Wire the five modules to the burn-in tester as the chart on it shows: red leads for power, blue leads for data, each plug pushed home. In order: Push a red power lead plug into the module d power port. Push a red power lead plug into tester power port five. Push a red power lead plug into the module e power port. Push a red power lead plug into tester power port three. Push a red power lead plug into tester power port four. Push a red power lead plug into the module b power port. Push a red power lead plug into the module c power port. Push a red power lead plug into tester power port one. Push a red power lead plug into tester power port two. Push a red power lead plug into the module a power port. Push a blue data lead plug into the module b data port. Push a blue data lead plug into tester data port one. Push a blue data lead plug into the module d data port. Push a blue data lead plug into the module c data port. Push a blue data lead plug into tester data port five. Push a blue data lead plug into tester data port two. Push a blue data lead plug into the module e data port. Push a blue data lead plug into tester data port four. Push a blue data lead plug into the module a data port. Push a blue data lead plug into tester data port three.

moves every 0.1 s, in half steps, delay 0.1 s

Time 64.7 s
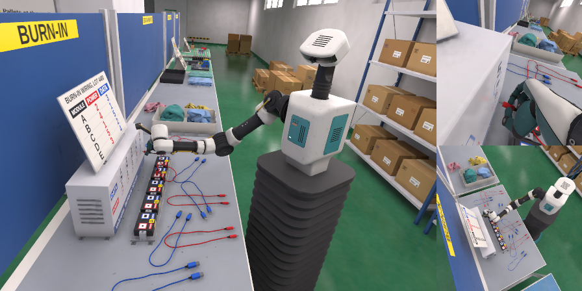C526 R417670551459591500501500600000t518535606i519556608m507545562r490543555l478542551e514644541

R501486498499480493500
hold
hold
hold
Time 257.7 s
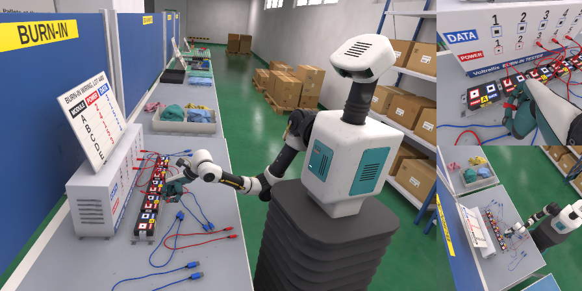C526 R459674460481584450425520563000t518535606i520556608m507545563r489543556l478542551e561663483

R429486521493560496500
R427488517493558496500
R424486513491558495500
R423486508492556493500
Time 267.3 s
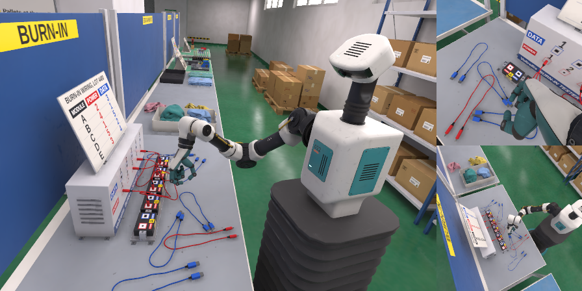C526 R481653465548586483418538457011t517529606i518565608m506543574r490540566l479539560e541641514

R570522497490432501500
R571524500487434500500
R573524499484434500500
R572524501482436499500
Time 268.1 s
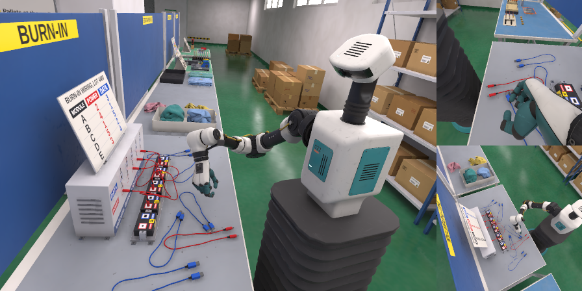C526 R510663466549586509484519403011t517529606i518565608m506543574r490540566l479539560e553636528

R556514501474462497500
R543510501479474497500
R530506500485482499500
R517502498492490498500
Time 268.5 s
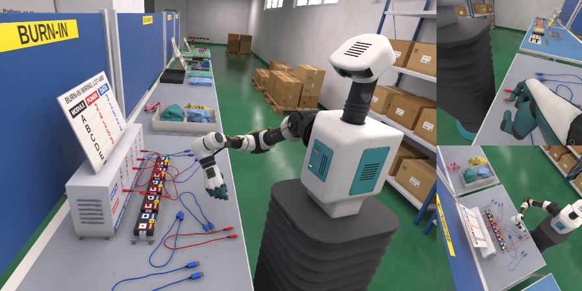C526 R519666467549587507507504400011t517529606i518565608m506543574r490540566l479539560e556634532

R506500497496496498500
R502498496
hold
hold
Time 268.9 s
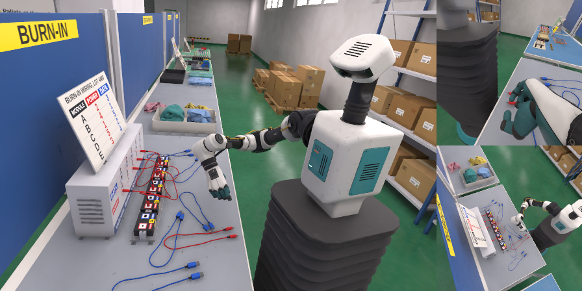C526 R521666467550587506512500401011t517529606i518565608m506543574r490540566l479539560e557633532

hold
hold
R499498497
R497498496
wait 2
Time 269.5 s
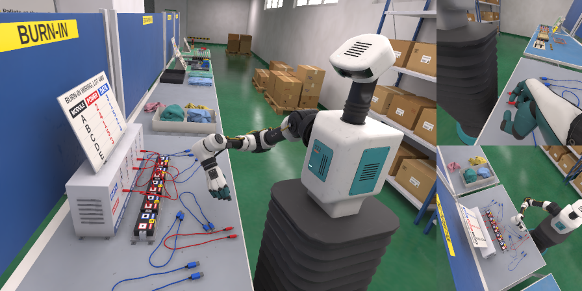C526 R521666466550587506511500401011t517529606i518565608m506543574r490540566l479539560e557634532

hold
B500500501
B500500510
B500500527
B499500545
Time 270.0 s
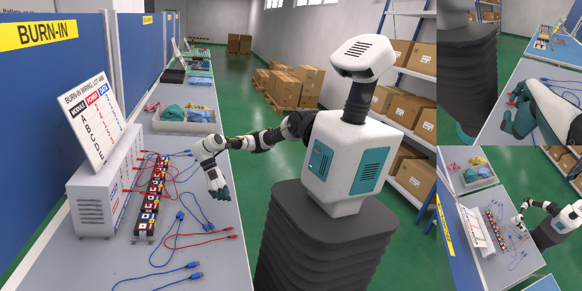C526 R520666464549587507515500401011t517529606i518565608m506543574r490540566l479539560e553634530

B499500558
B499500562
B500500558
R501498498 B500501550
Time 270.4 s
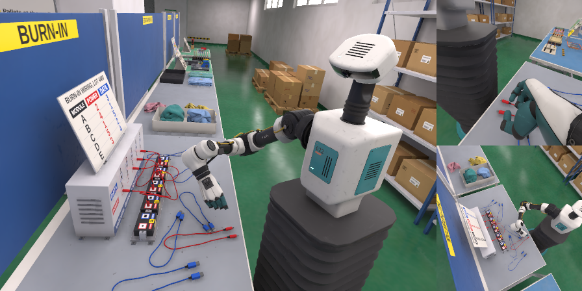C526 R515666450548587516531500405011t517529606i518565608m506543574r490540566l479539560e537634521

B500501533
B499500514
hold
hold
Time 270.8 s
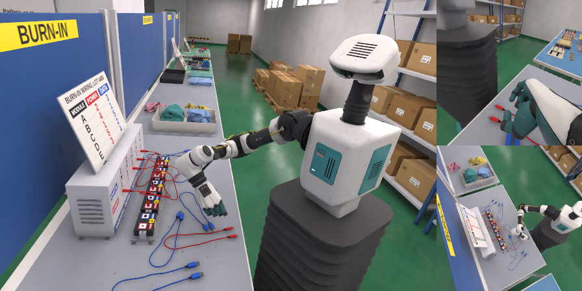C526 R514666444547586519537500407011t517529606i518565608m506543574r490540566l479539560e531634517

hold
hold
hold
R499510497501500498500
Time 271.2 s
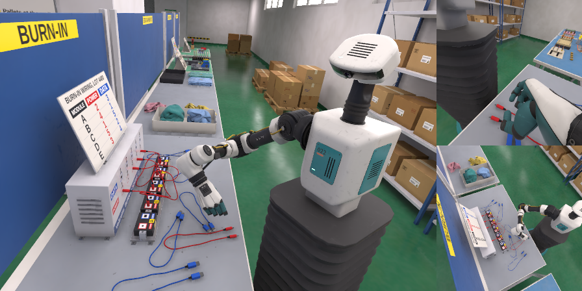C526 R515666445547587518537500407011t517529606i518565608m506543574r490540566l479539560e532634517

R498524499502500496500
R498548499503500495500
R498564499503500495500
R499570497
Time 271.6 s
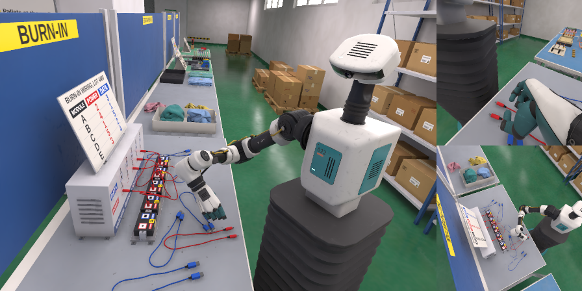C526 R514675445550585519537500407011t517529606i518565608m506543574r490540566l479539560e536642511

R499564497501500498500
R499550497
R501534498
R501514498500498500500
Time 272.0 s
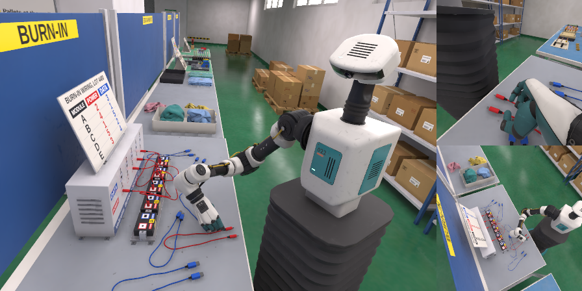C526 R514686445551584520537500407011t517529606i518565608m506543574r490540566l479539560e541649505

hold
hold
hold
R511504504
R522512510502500501500
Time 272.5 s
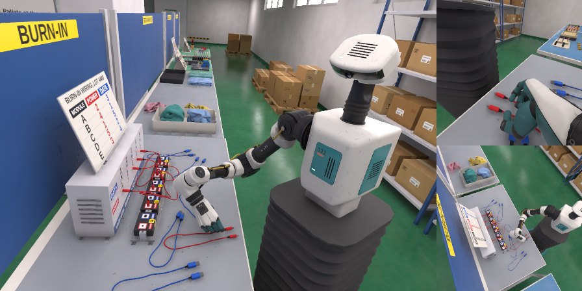C526 R514686445551584520537499407011t517529606i518565608m506543574r490540566l479539560e541649505

R532516513
R532516513
R532516513
R528516511
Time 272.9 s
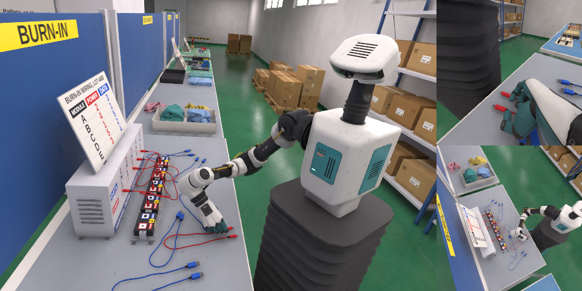C526 R520690448550584521537500407011t517529606i518565608m506543574r490540566l479539560e546649509

R519518506
R508516502
R498514504
R495508509
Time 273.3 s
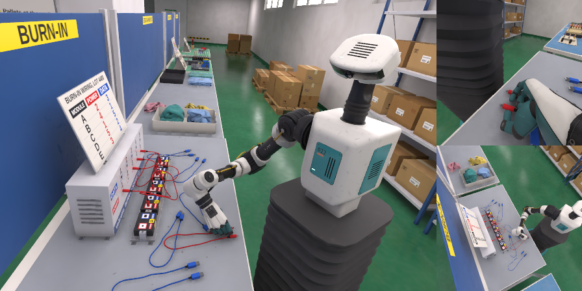C526 R523694449550584521537500407011t517529606i518565608m506543574r490540566l479539560e548649510

R493504512
R495500513
R495498513
R495496513
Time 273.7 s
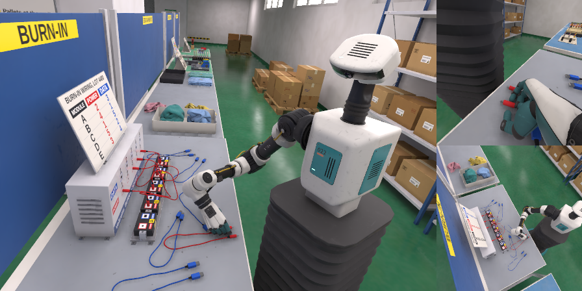C526 R522695452550584520537500407011t517529606i518565608m506543574r490540566l479539560e548648511

R499488506
R498480499
R486472488
R469468481
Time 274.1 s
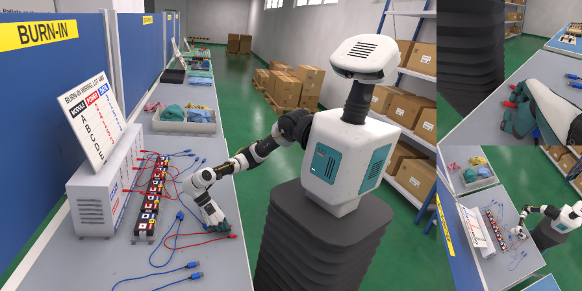C526 R521693453550584521537500407011t517529606i518565608m506543574r490540566l479539560e546645514

R460466478
R460468478
R474480486
hold
